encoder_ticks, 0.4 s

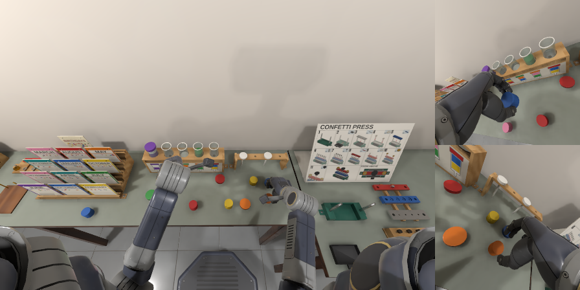R joints 43 -16 -23 102 10 -53 -26, 397 -236 870, 1 0 -100, 100 1 1, 50, tips 15 14 124, 24 80 126, 7 79 125, -10 40 66, -22 39 59. L joints -45 2 20 118 -27 -92 40, 408 138 1009, -1 0 -100, -92 -39 0, 31, tips 15 -23 124, 24 -68 125, 6 -69 126, -10 -42 56, -22 -42 51. Torso joints 734. Base. Head 0 52. Camera 107 0 1588, 61 0 -79, 0 -100 0
2534,1865,1786,3211,2157,1445,1749,50,15,14,124,24,80,126,7,79,125,-10,40,66,-22,39,59,1538,2067,2273,3385,1739,999,2503,31,15,-23,124,24,-68,125,6,-69,126,-10,-42,56,-22,-42,51,734,0,0,2048,2049,2640

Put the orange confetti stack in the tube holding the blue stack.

2534,1864,1786,3212,2158,1445,1748,50,14,14,124,24,80,126,7,79,125,-10,40,66,-21,39,59,1767,2237,2089,3213,1761,1024,2461,16,16,-38,121,23,-61,124,6,-62,123,-11,-42,57,-21,-41,52,734,0,0,2048,2048,2639
